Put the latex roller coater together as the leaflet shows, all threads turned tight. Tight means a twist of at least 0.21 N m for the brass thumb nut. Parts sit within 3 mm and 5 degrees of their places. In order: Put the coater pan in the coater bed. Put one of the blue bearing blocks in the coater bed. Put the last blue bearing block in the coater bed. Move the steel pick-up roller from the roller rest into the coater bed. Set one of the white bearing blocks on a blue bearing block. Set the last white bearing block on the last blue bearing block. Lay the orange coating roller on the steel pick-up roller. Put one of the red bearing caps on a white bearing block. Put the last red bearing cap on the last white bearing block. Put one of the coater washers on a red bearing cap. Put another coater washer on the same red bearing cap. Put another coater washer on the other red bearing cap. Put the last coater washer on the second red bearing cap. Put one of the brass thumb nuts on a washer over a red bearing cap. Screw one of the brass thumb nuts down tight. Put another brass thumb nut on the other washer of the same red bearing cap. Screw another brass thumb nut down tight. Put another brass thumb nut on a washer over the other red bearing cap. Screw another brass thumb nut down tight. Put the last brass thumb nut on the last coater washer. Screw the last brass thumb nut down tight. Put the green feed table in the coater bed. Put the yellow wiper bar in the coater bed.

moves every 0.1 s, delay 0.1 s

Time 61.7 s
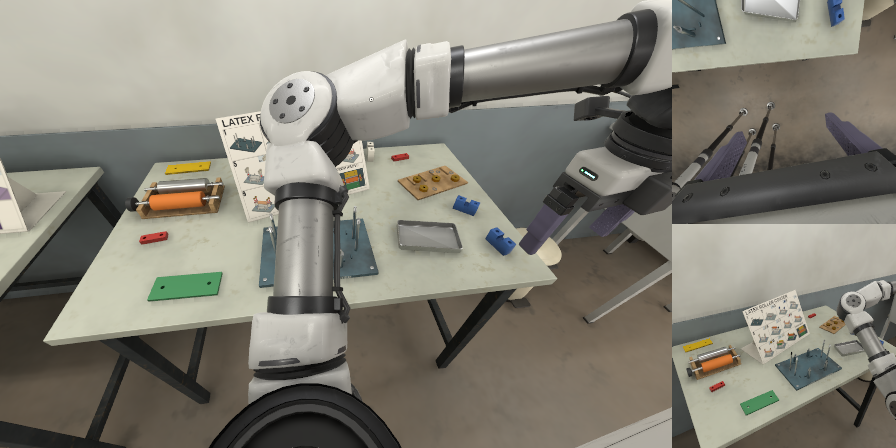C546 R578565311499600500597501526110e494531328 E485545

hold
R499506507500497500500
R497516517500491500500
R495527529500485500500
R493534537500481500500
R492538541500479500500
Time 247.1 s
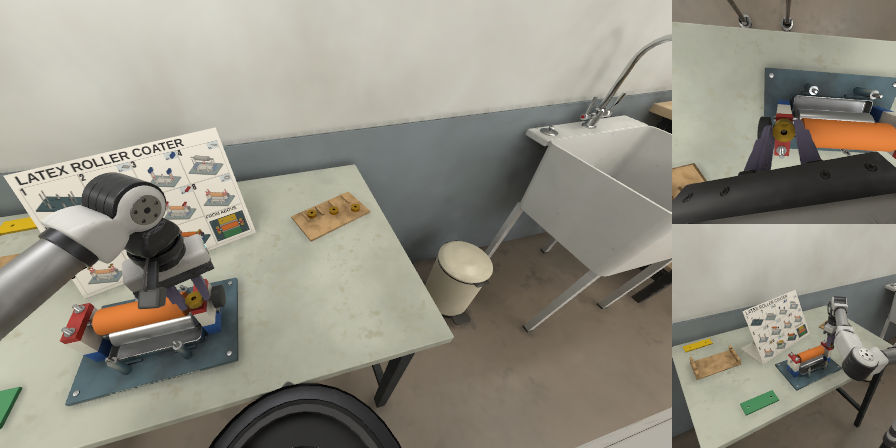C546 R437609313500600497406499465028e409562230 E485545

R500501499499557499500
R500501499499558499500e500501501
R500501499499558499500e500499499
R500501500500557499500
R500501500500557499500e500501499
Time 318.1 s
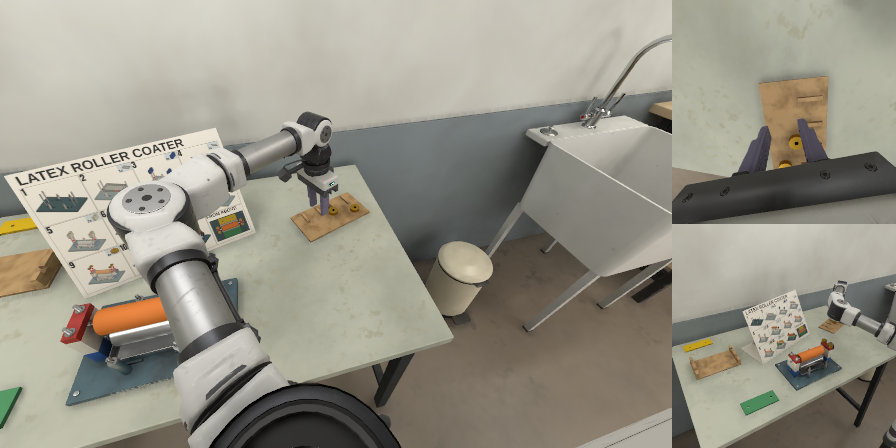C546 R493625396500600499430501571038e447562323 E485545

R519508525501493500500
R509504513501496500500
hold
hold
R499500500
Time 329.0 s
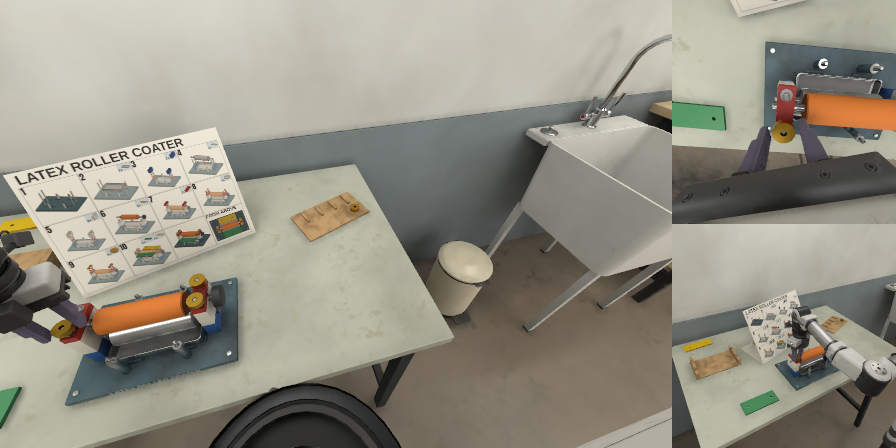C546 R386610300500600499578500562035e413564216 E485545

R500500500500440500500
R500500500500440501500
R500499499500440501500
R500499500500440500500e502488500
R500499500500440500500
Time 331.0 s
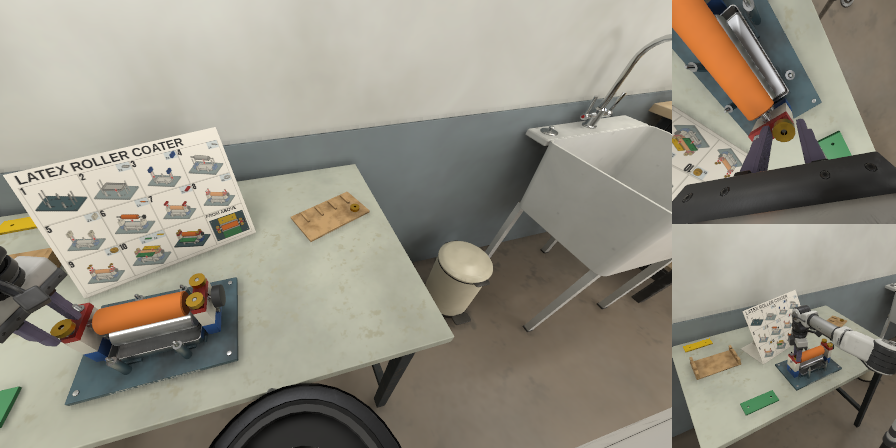C546 R386609300501600499513499401035e417545216 E485545

R499500500500440500500e499502500
R500500500500440501500e500501499
R500501500500440501483
R500500500500440501500
R500499500500444500500
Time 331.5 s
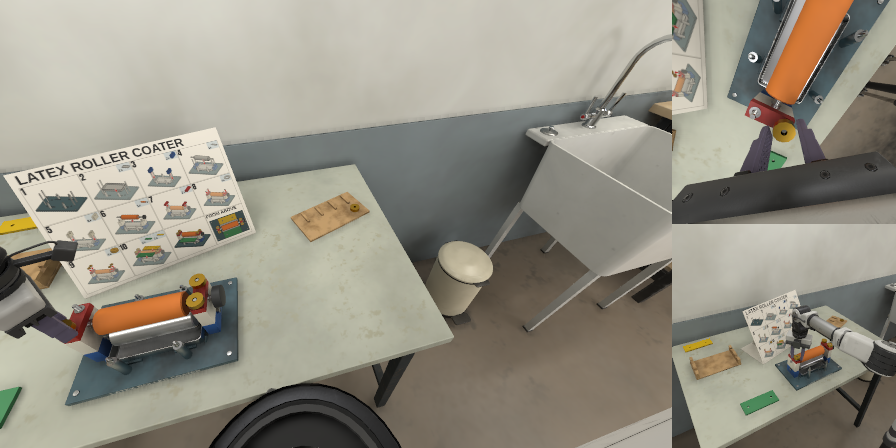C546 R386610300500600499592499461035e418543217 E485545

R500499500500464500500
R500500500500485500500
hold
hold
hold
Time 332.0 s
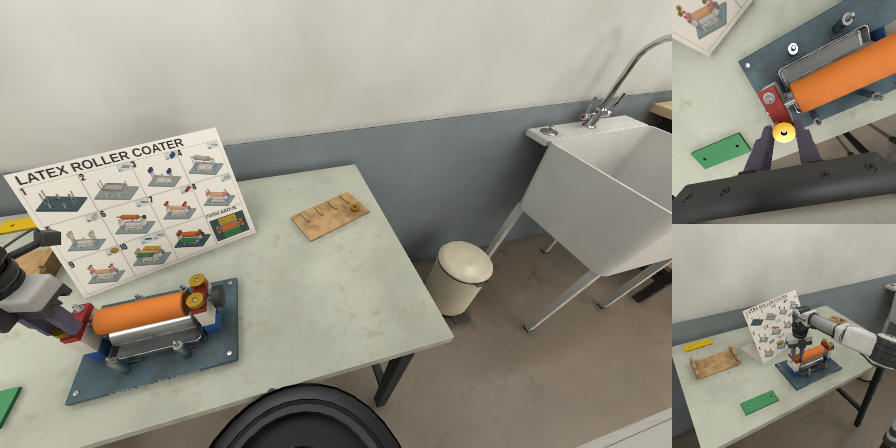C546 R386609300501600499600499503029e418540218 E485545

hold
R500500500500523500500
R500500500500546499500e495516497
R500500500500559499500
R500500500500559499500
R500500500500559499500
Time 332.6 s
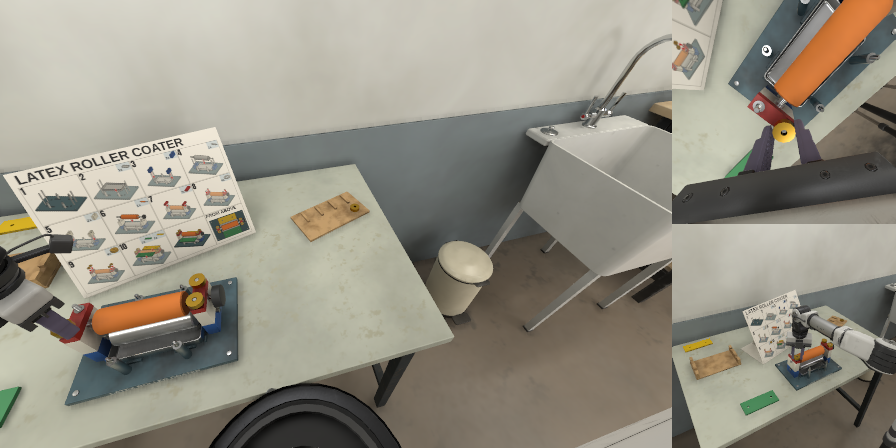C546 R386609300500600499583499445029e417546216 E485545

R500500500500559499500
R500500500500560499500
R500500500500560499500
R500500500500559499500
R500500500500559500500
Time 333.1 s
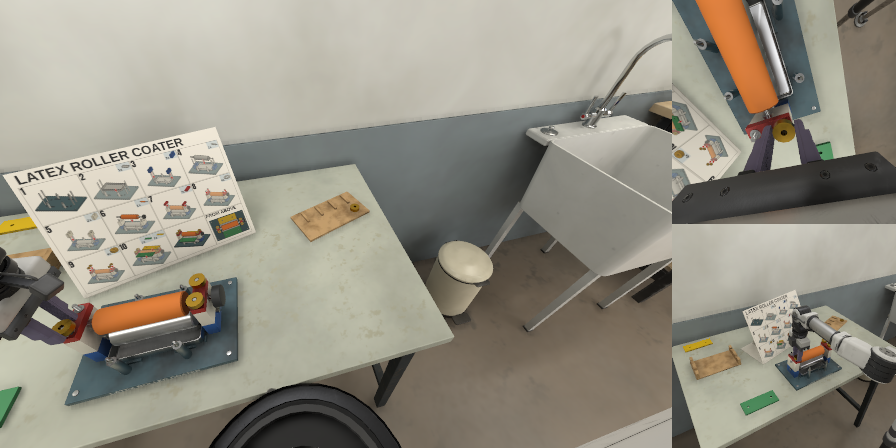C546 R386609300501600499495499400029e415552215 E485545

R500500500500559500500e496515500
R500500500500560499500
R500500500500560499500
R500500500500559500500
R500500500500559500500
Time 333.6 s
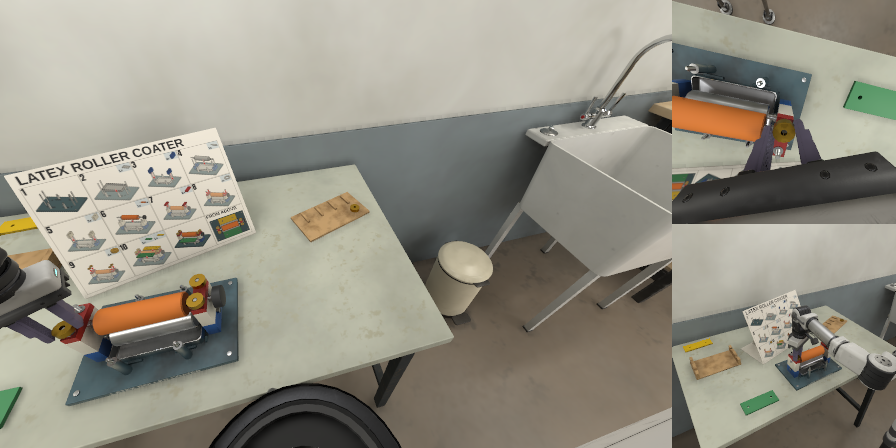C546 R386610300501600499411500454029e413559215 E485545

R500500500500560499500
R500500500500560499500
R500501500500559499500
R500501500500559499500
R500501500500560499500
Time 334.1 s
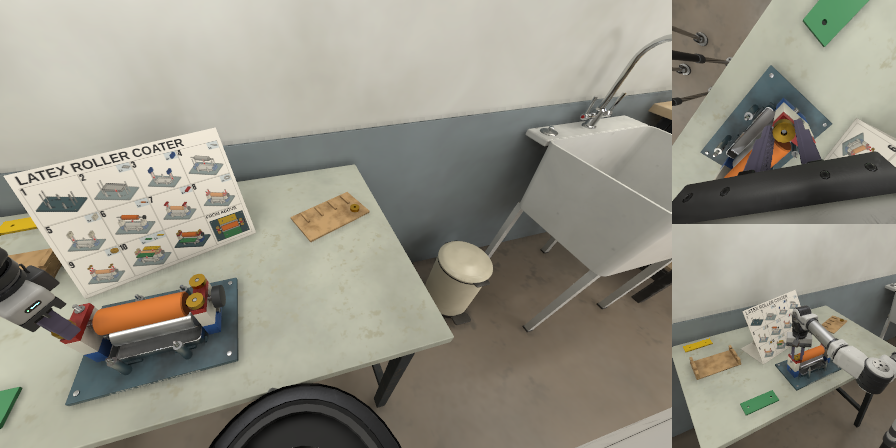C546 R386610300500600499415500552029e413563216 E485545

R501501500499560499500
R501500500499559499500e500500500
R500500500499559499500e501493500
R500500500499560499500
R500501499499560499500
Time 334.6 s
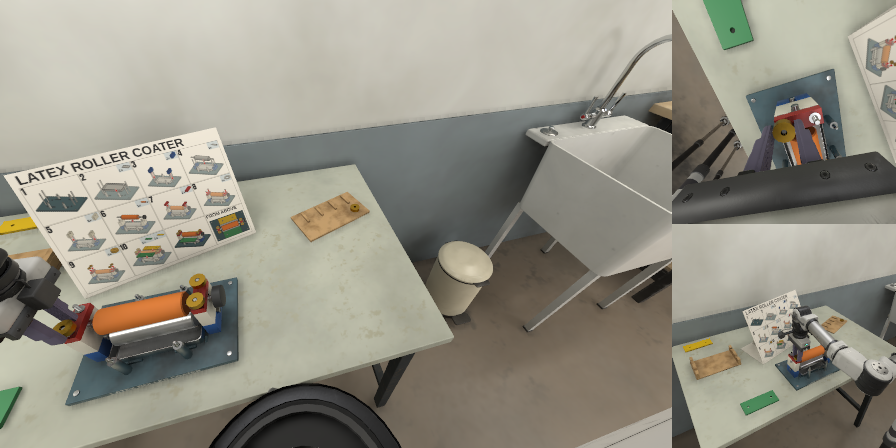C546 R386609300500600499502501600029e413563216 E485545

R501501499499559499510
R501501499499559499506
R501501499499552499500
R500501499499514500500
R500500500500471500500
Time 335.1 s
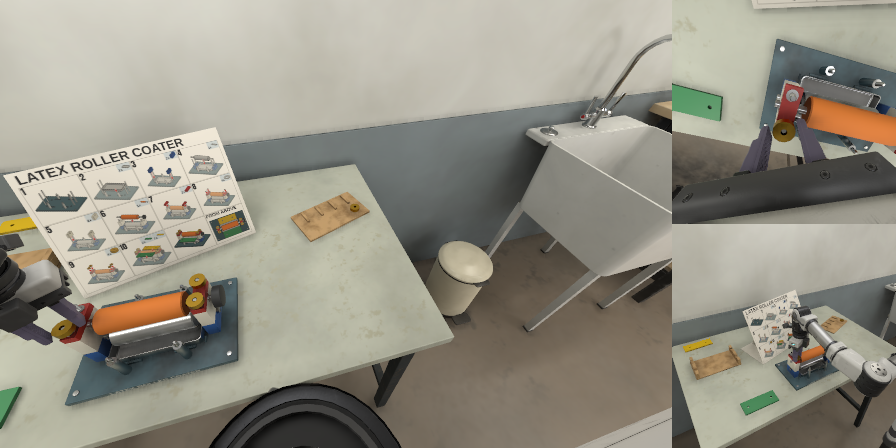C546 R386610300501600499580500560035e412566216 E485545

R500499500500446500500
R500499500500440500500
R500500500499440501500
R500500501500440501500
R500500501500440501500
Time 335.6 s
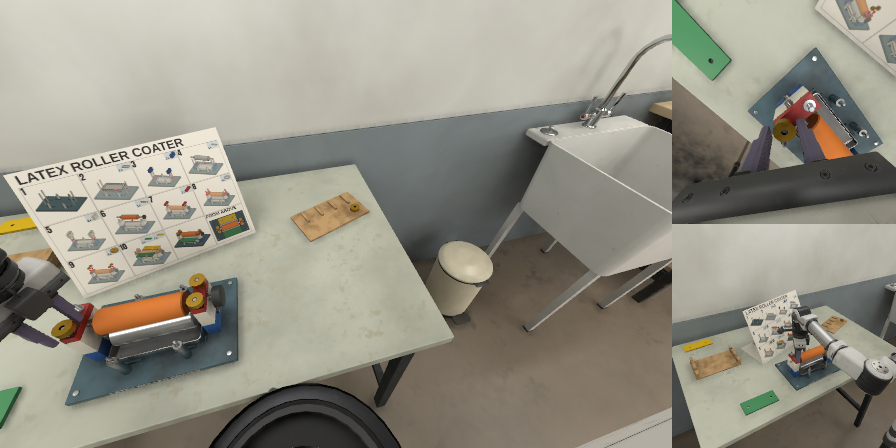C546 R386610300501600499515501599035e413563216 E485545

R500500500500440500500
R500500500500440500500
R500500500500440501500
R500500499500441501500
R500499500500441501500
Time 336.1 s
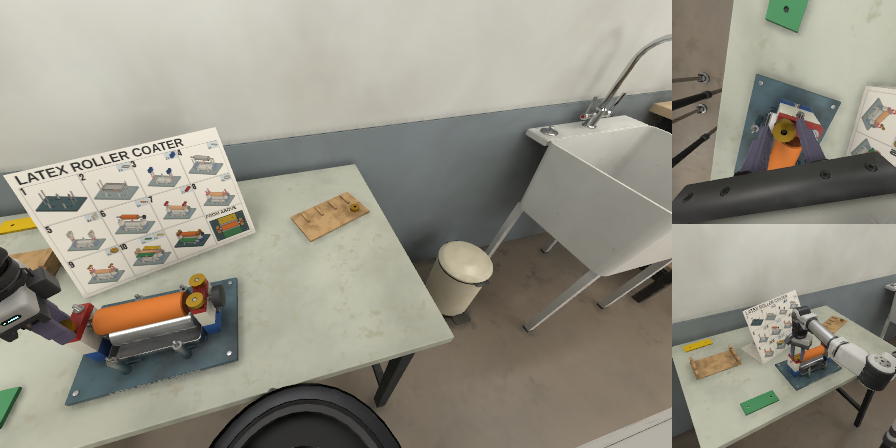C546 R386610300500600498416501554035e414557216 E485545

R500500500500440500500
R500500500500440500500
R499500500500440501500
R500499500500440501500
R500500500500440501500
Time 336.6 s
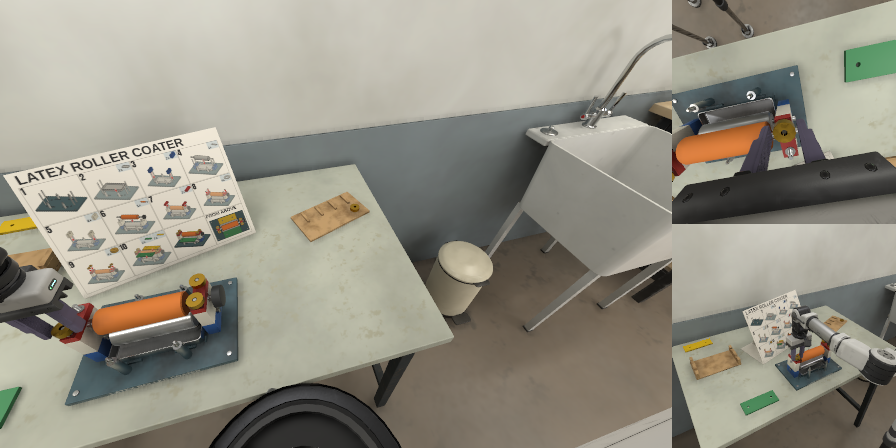C546 R386610300501600498411500454035e415550216 E485545

R500500500500441501500
R500500500500441501500
R500500500500440501500
R500500500500440500500e501498499
R500500500500440500500e498505500
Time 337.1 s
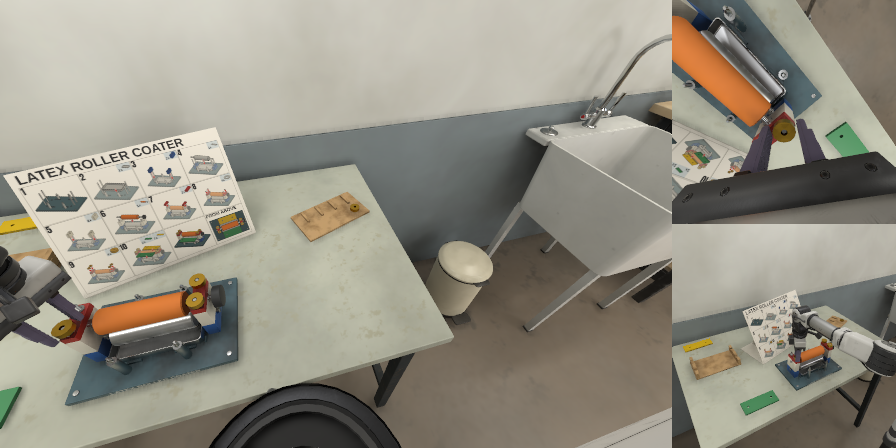C546 R386610300500600498495498400035e417544217 E485545

R500500500500441501500
R500500500500441501500e500502499
R500499500500440501500e500502499
R500500500500440500483
R499500500500440501500
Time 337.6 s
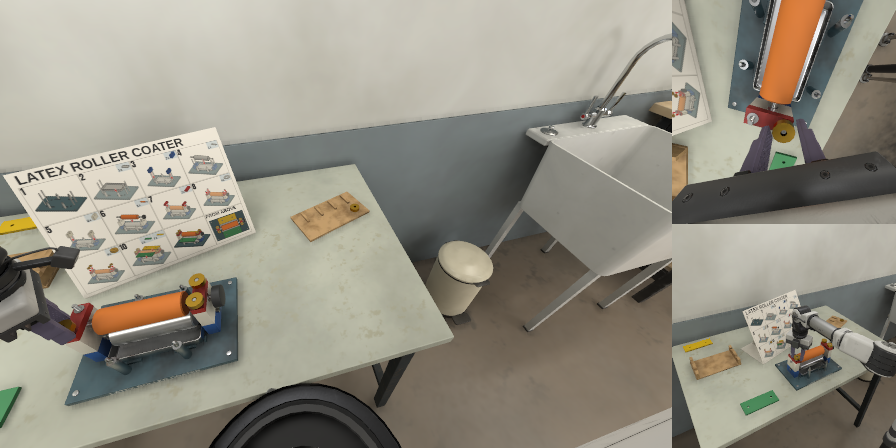C546 R386609300501600499578499437035e417546216 E485545

R500500500500444501500
R500500500500463500500
hold
hold
hold
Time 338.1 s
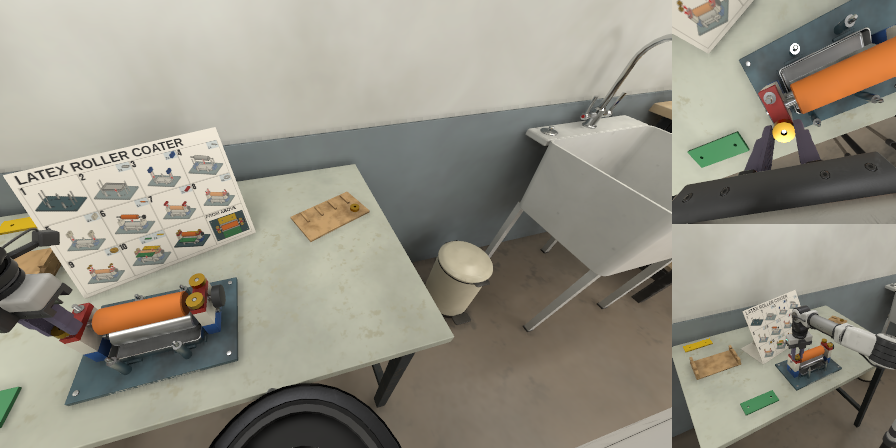C546 R386610300501600499600499506028e418540218 E485545

hold
hold
R500500500500523500500
R500500500500546500500
R500500500500559500500e494519495
R500500500500559499500
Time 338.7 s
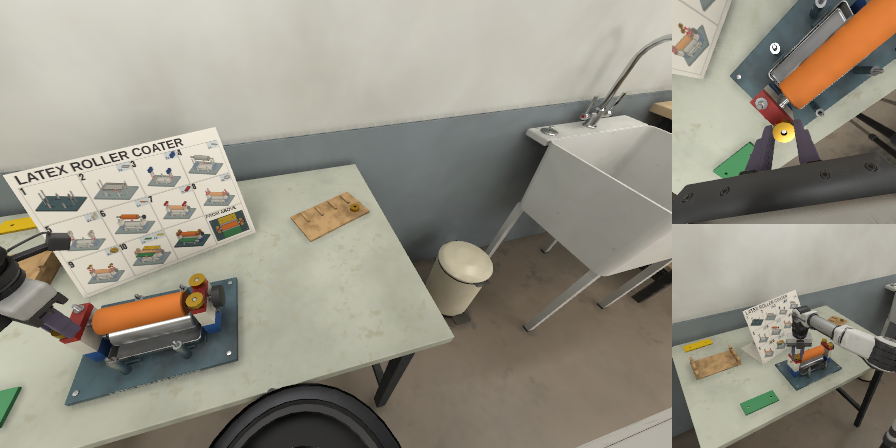C546 R386610300500600498590499457027e417544217 E485545

R500500500500559499500
R500500500500560499500
R500500500500560499500
R500500500500560499500
R500500500500560499500
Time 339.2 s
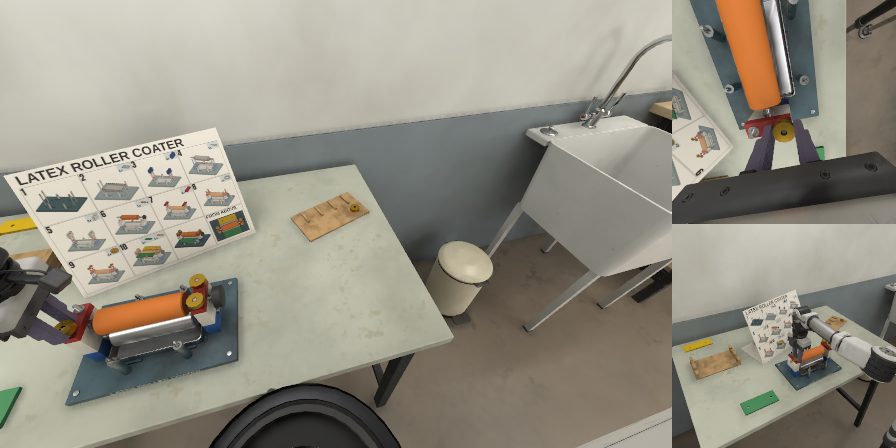C546 R386610300500600499518499402027e415550216 E485545

R500500500499560499500
R500500500499559499500e496515501
R500500500499559499500
R500500500500560499500
R500500500500560499500
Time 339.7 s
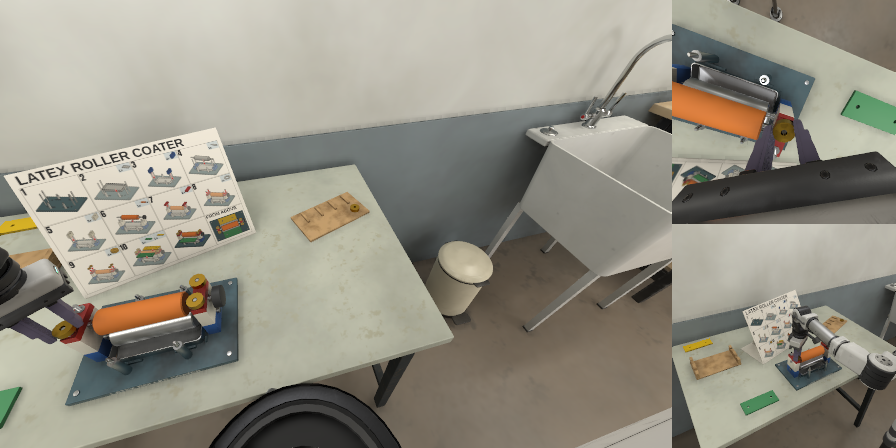C546 R386610300500600499418499443027e414558215 E485545

R500500500500560499500
R500500500500560499500
R500500500499560499500
R500501500499560499500
R500501500499559499500
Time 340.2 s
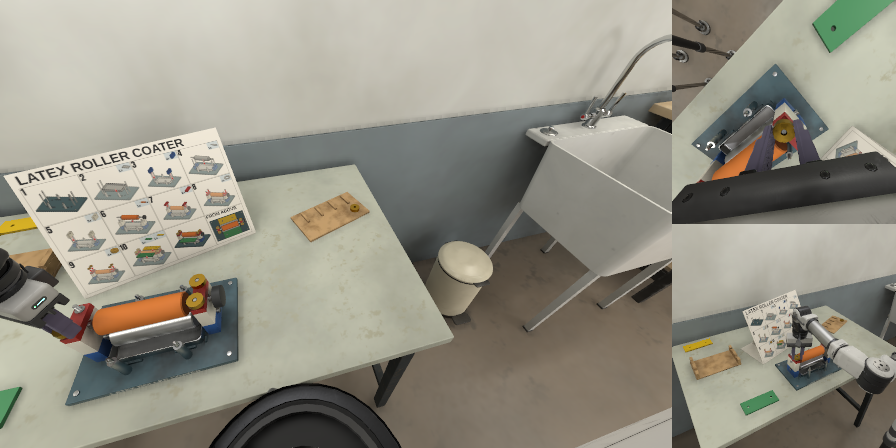C546 R386610300500600499409500542027e413562215 E485545

R500501500500559499500
R500501500499560498500
R500501500499560498500
R500500500499560499500e500495502
R500500500500560499500
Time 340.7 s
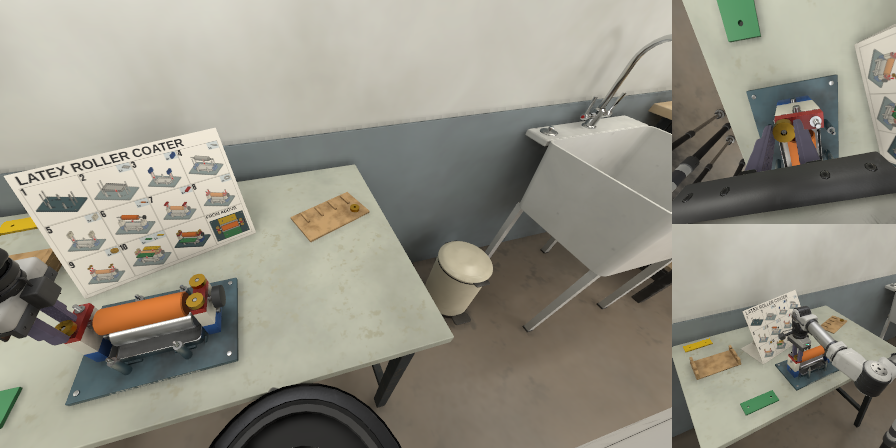C546 R386610300500600499491501600027e412564216 E485545

R500500499500560499500
R500501499499560499510
R501501499499560499508
R501501499500552499500
R500500500500513500500
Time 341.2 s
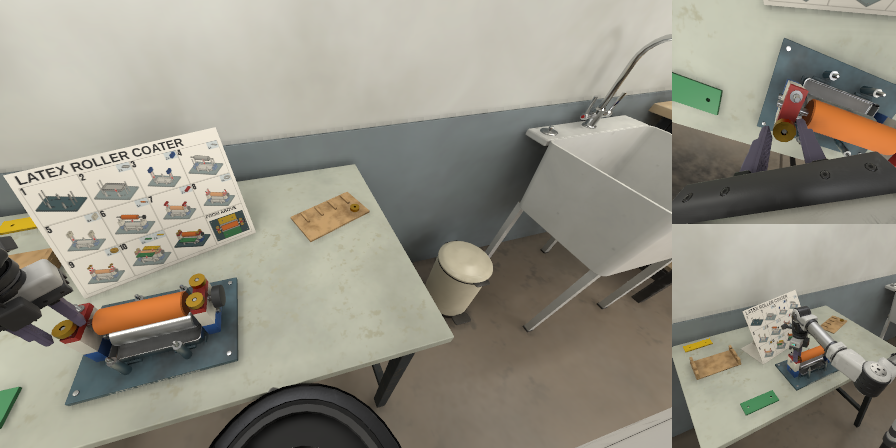C546 R386610300501600499580500561037e412566216 E485545

R500500501500470500500
R500500501500446500500
R500500500500441501500
R500499499499440501500
R500499500500440500500
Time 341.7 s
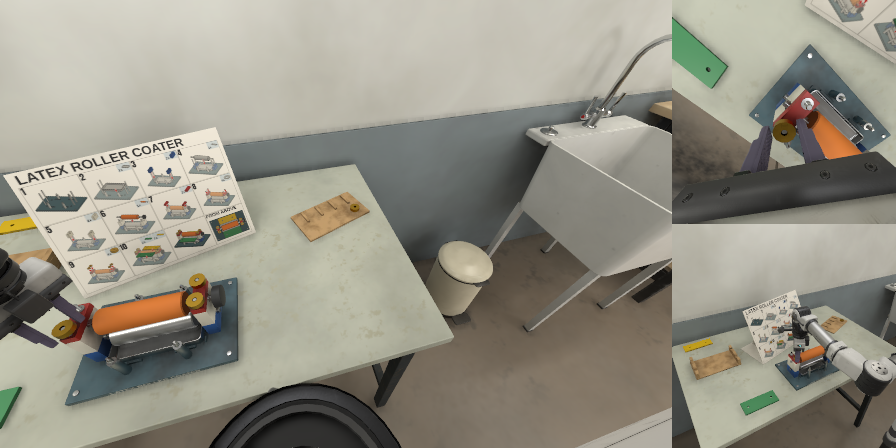C546 R386610300500600498514501599035e413563216 E485545

R500500501500440500500
R500500500500440500500
R500500500500440501500
R500500500500441501500
R500500500500441501500
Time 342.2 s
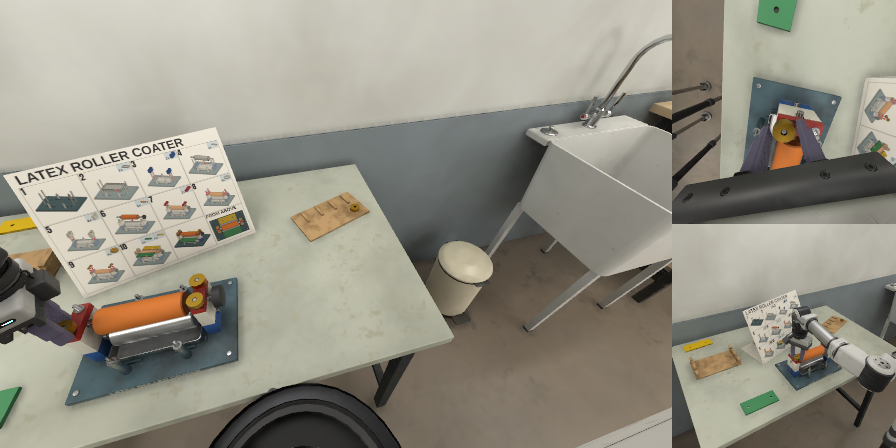C546 R386610300500600499422501562035e413559216 E485545

R500500500500440500500
R499499500500440500500
R500500500500440500500
R500500500500440501500
R500500500500440501500
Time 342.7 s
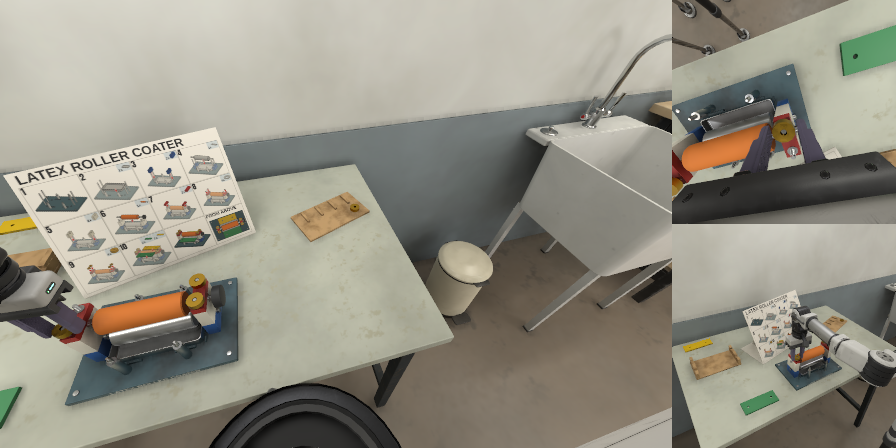C546 R386610300501600499407500463035e415553216 E485545

R500500500500441501500
R500500500500441501500
R500499500500440501500
R500500499500440500500
R500500500500440500500e502493501
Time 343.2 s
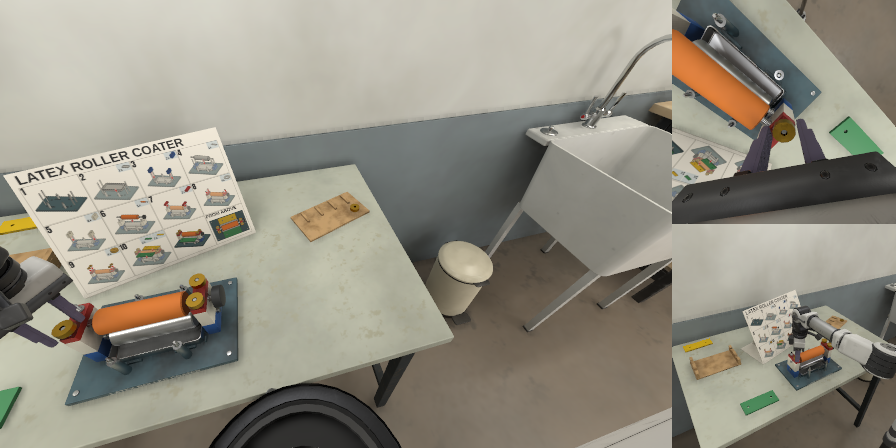C546 R386610300501600499485499401035e417546216 E485545

R500500500500440500500e500500500
R500500501500441501500
R500500500500441501500e499503499
R500500500500440501500
R500500500500440500483e501497501
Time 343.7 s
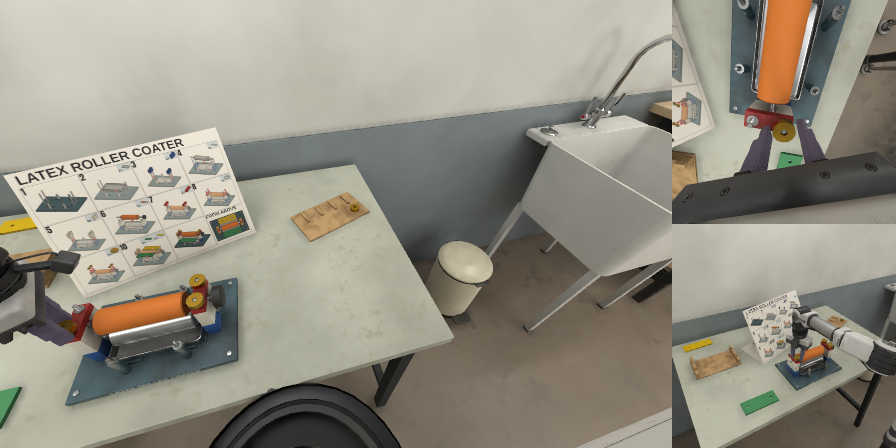C546 R386610300501600499578499437035e417546216 E485545

R500500500500440500500
R500499500500444500500
R500499500500463501500
R500500500
R500500500500498500500
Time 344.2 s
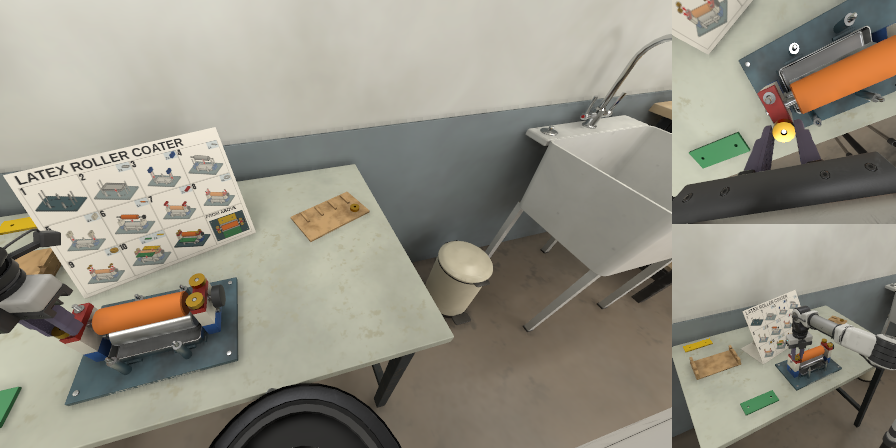C546 R386610300500600499600500507028e418540218 E485545

hold
hold
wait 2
R500500500500523500500
R500500500500546499500
R500500500500559499500
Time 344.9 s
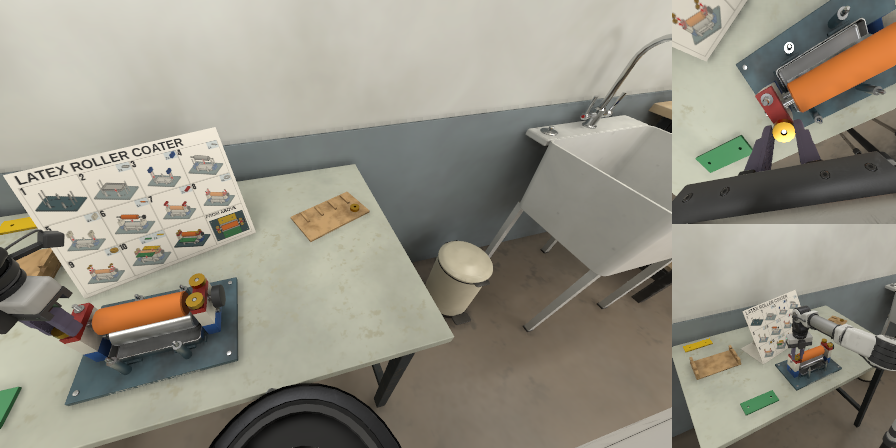C546 R386610300500600499597499477028e418542217 E485545

R500500500500560499500e494519497
R500500500500560499500
R500500500500559499500
R500500500500559500500
R500501500500560500500
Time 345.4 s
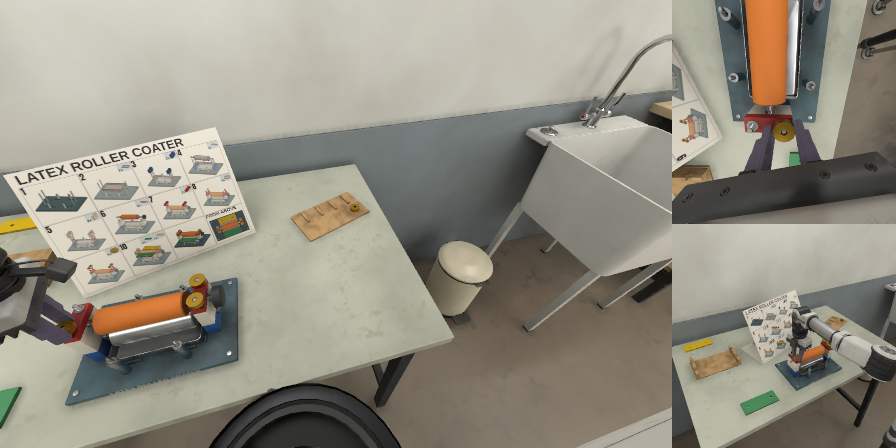C546 R386610300501600499529499404028e415551216 E485545

R500501500500560500500
R500501500500560499500
R500501500500560499500
R500501500500560499500
R500501500500560500500e497514500
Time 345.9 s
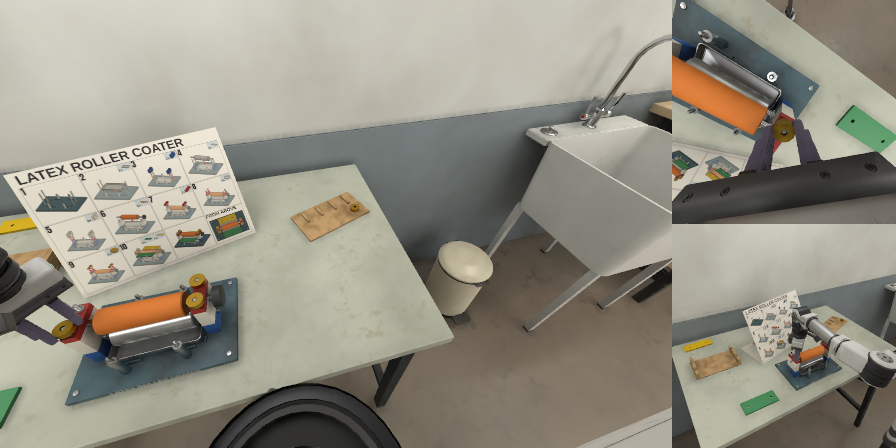C546 R386610300501600499432499427028e414556216 E485545

R500501500500560499500
R500501500500560499500
R500501500500560499500
R500501500500560499500
R500501500500560499500
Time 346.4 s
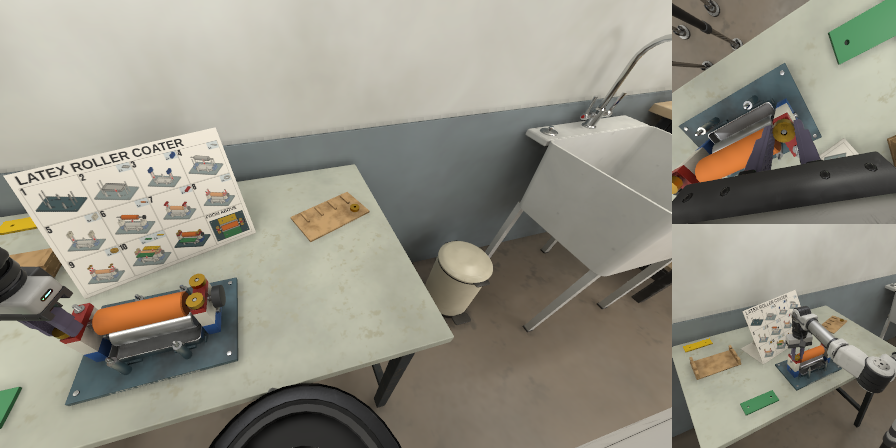C546 R386610300500600499401500512028e413561216 E485545

R500501500500560499500
R500501500500560499500
R500501500500560499500
R500501500500560499500
R500501500499560499500e500497501
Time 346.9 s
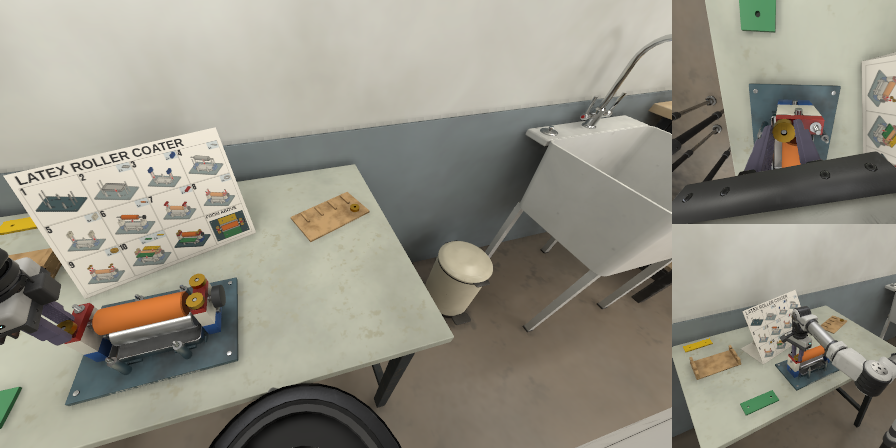C546 R386610300500600499461501592028e413564216 E485545

R500501500499560500500e501492500
R500501499500559500500
R500501499500559499510
R500501499500560499507
R500501500500553500500
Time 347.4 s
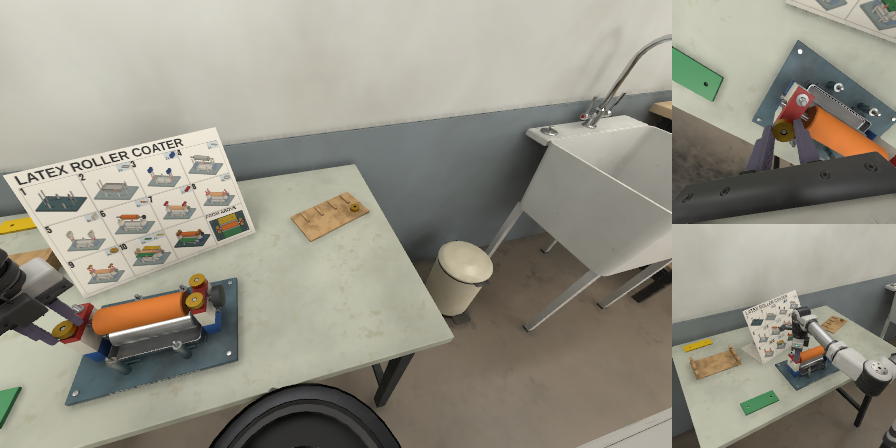C546 R386610300501600499568500574033e412565216 E485545

R500500500500514500500
R500499500499471500500
R500500500499445500500
R500500500500440501500
R500500500500440501500
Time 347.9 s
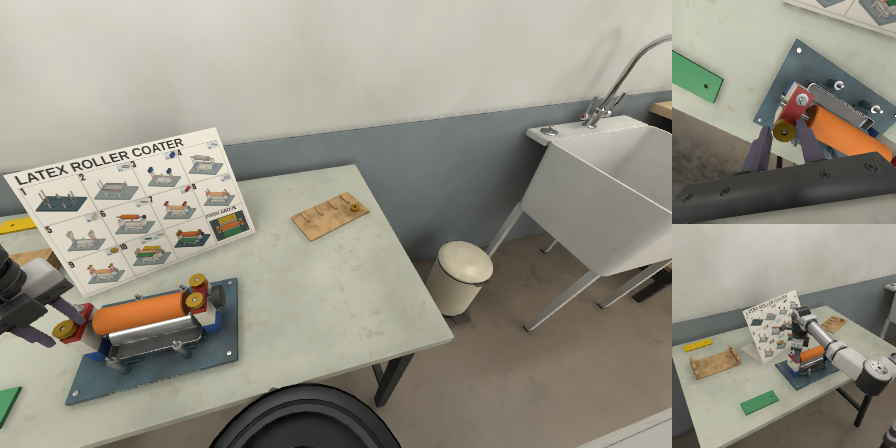C546 R386610300501600498535501594035e413563216 E485545

R500500500500440501500
R500500500500440500500
R500500500500441500500
R500499500500441501500
R500500500500440501500
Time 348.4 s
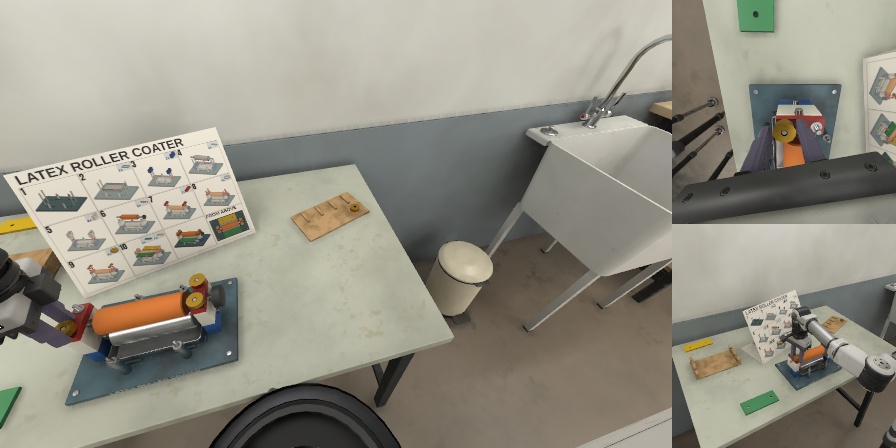C546 R386610300501600498437502577035e413559216 E485545

R500500500500440501500
R500500500500440500500
R500500500500440500500
R500500500500440501500
R500499500500441501500
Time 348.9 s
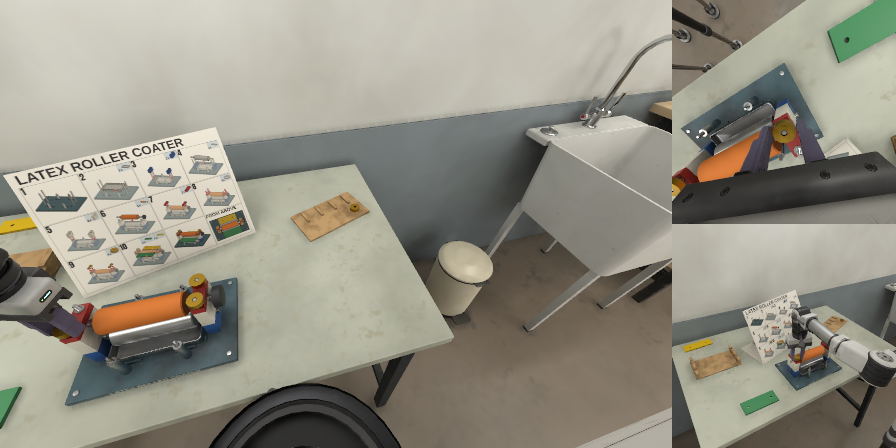C546 R386610300501600498401500484035e415553216 E485545

R500500500500441501500
R500500500500440501500
R500500500500440501500
R500500500500440500500
R499499500500440501500
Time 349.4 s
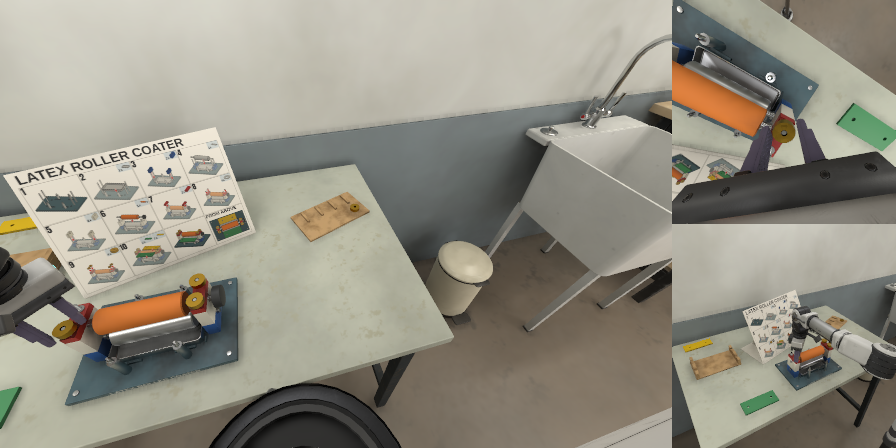C546 R386610300501600498464499407035e416546216 E485545

R500500500500440501500e501497500
R500500500500441501500e499504499
R500501500501441500500
R500499500500440501500e500502498
R500499500500440501500
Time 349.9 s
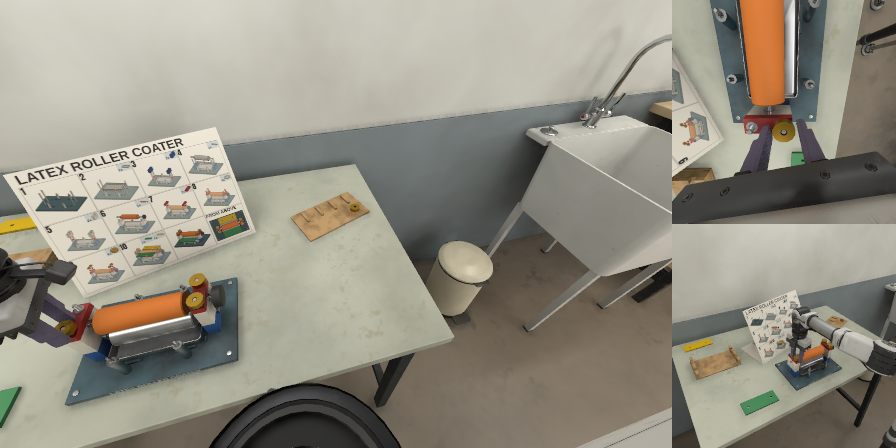C546 R386610300500600499563499422035e417545216 E485545

R500500501500440500483e501496501
R500500500500440500500
R501500500500444500500
R500500500500464500500
R500500500500485500500
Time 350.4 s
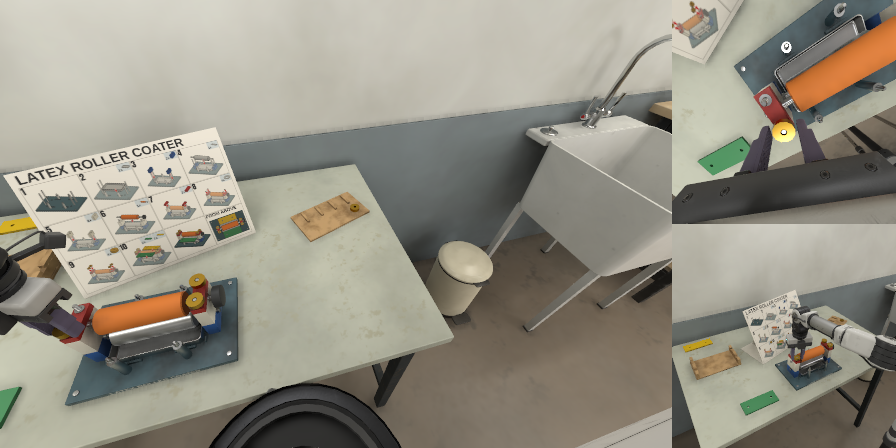C546 R386610300501600499600499504028e418540218 E485545

hold
hold
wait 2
R500500500500523500500
R500500500500547500500
R500500500500559500500e494519496
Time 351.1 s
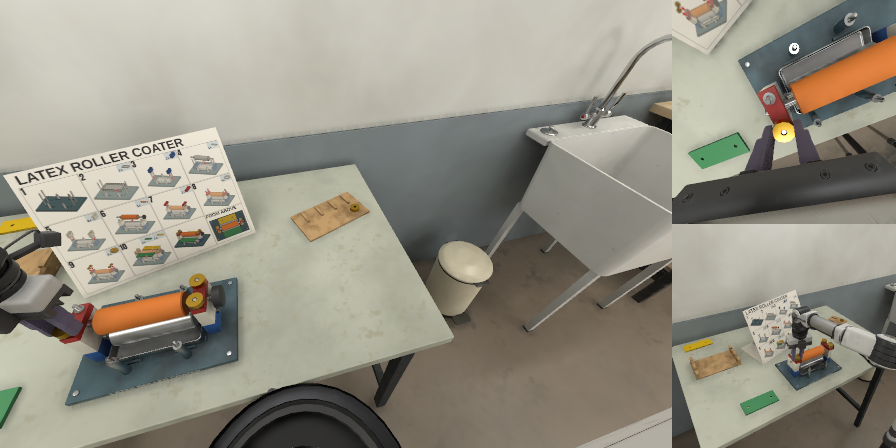C546 R386610300501600499599499487027e418542217 E485545

R500500500500559500500
R500500500500559499500
R500500500500560499500
R500500500500560499500
R500500500500560499500
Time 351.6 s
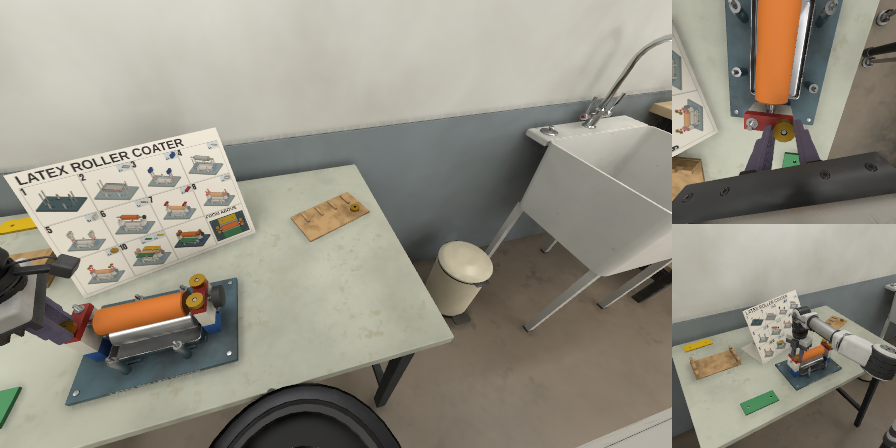C546 R386610300500600499538499408027e415550216 E485545

R500501500499560499500
R500501500499560499500
R500501500499560499500
R500501500500560499500e497514500
R500501500500560499500
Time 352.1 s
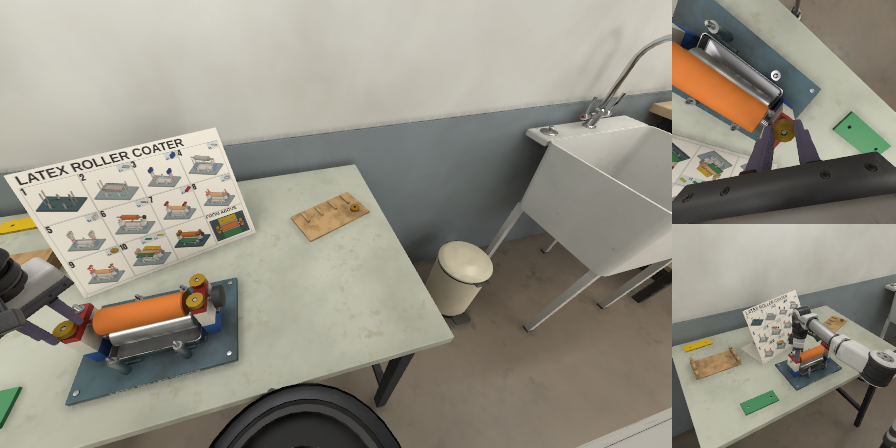C546 R386610300500600499439499421027e414557215 E485545

R500501500500559499500
R500501500500559499500
R500501500500560499500
R500501500499560499500
R500501500499560499500
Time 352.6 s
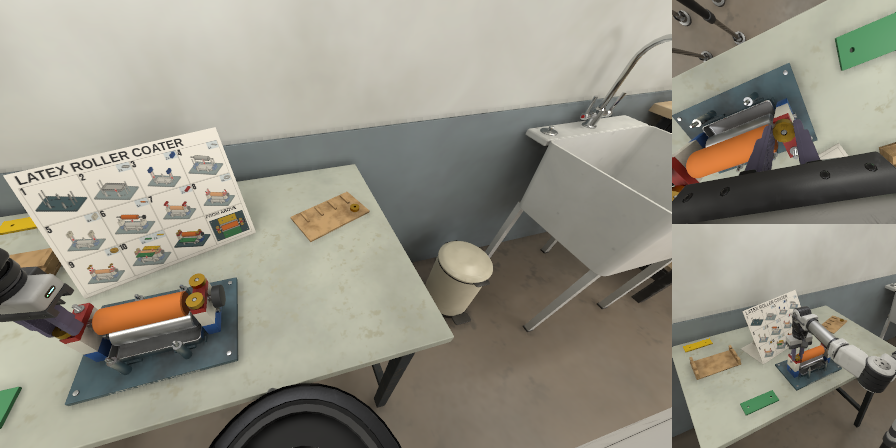C546 R386610300500600499401500512027e413561215 E485545

R500501500499560499500
R500501500500560499500
R500501500499560498500e498512501
R500500500500495500500e500500500
hold
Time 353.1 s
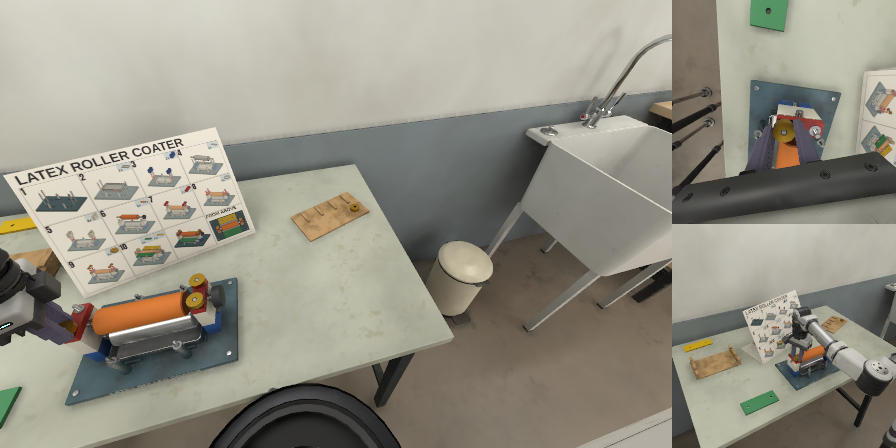C546 R386610300501600499455501589027e412565216 E485545

hold
hold
hold
R500500500500504500500
R500500500500508500500
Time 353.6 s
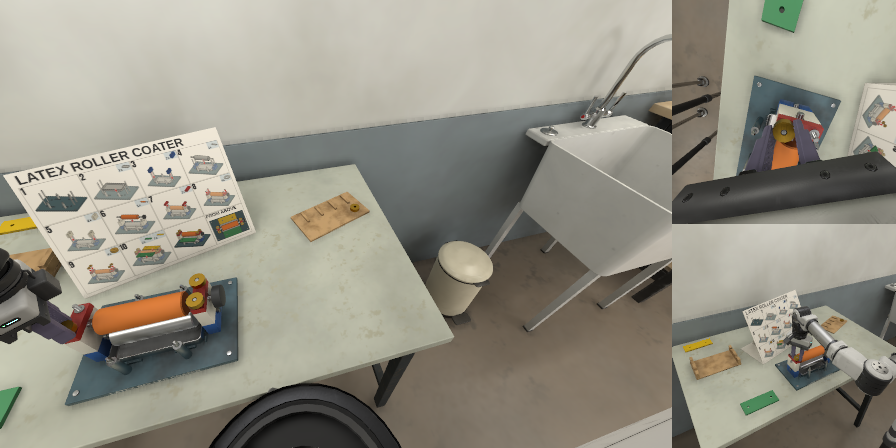C546 R386610300500600499432501573027e413563216 E485545

R500500500500512500500
R500500500500513500500
R500500500500510500500
R500500500500507500500
R500500500500506500500
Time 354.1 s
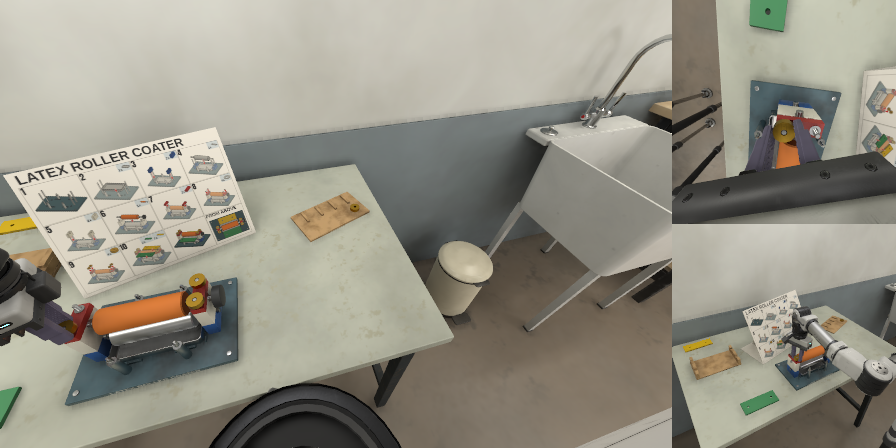C546 R386610300500600499443501582027e413564216 E485545

R500500500500506500500
R500500500500506500500
R500500500500506500500
R500500500500506500500
R500500500500506500500
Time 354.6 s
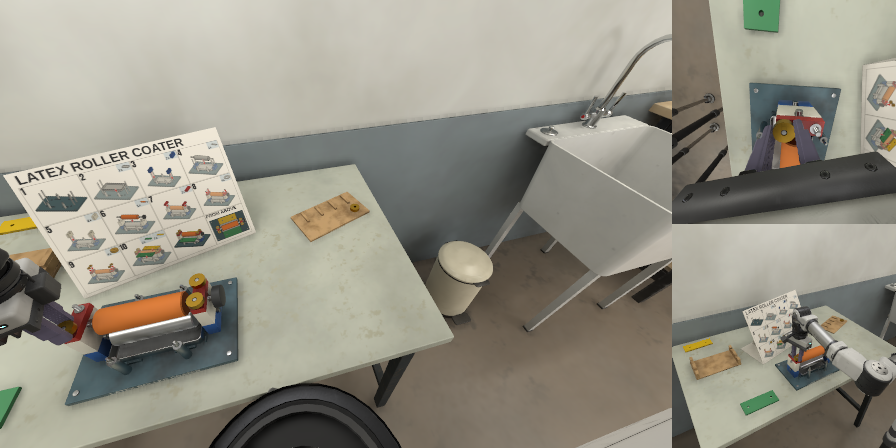C546 R386610300500600499449501586027e413564215 E485545

R500500500500500500500
hold
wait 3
R500500500500499500510
R500500500500499500508
hold
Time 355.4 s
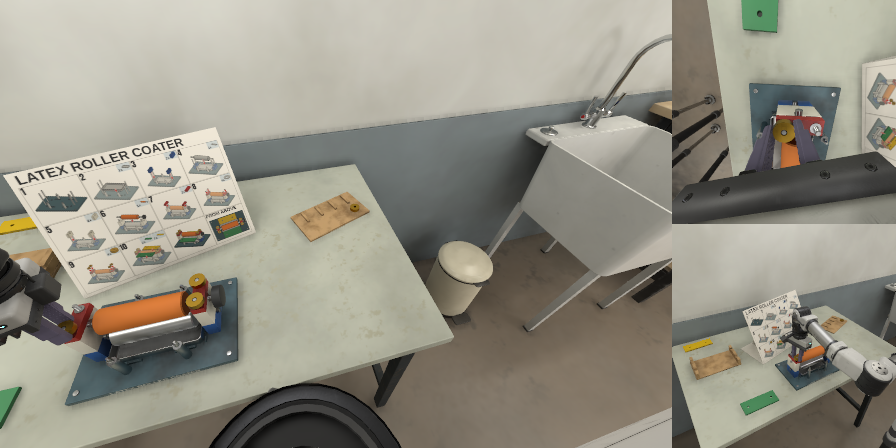C546 R386610300500600499449501586027e413564216 E485545

hold
hold
R500499500
hold
hold
hold
